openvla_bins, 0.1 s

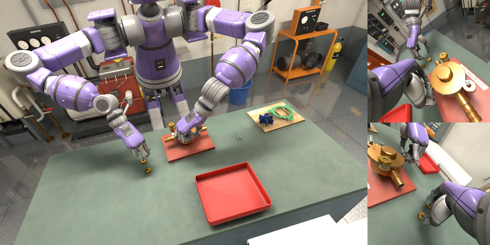R -164 116 725, 12 74 66, 69 42 -59, 30, tips 15 24 124, 24 69 126, 6 70 126, -10 40 66. L 20 65 718, 12 74 66, 95 -28 14, 9, tips 18 -29 107, 18 -63 108, 6 -43 74, -10 -40 66. Base. Camera 607, -12 -74 -66

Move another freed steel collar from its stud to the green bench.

128 128 128 128 128 128 78 128 128 128 128 128 128 128 128 128 128 128 128 128 128 128 128 128 128 22 128 126 127 128 128 128 128 128 128 128 128 127 128 128 128
